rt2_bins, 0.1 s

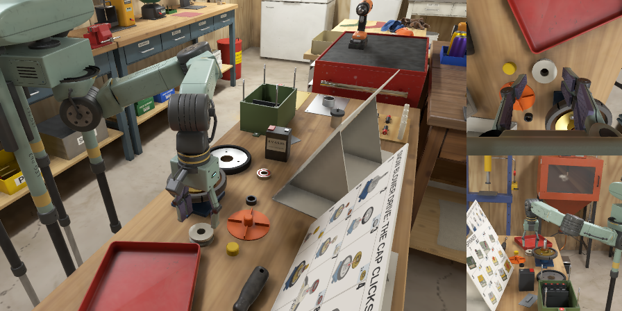R 653 -264 70, 0 0 -100, -97 24 0, 64. Base. Camera 856 -794 570, -20 83 -53, 98 22 -2

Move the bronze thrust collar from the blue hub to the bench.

0 126 132 146 128 128 128 119 128 128 128
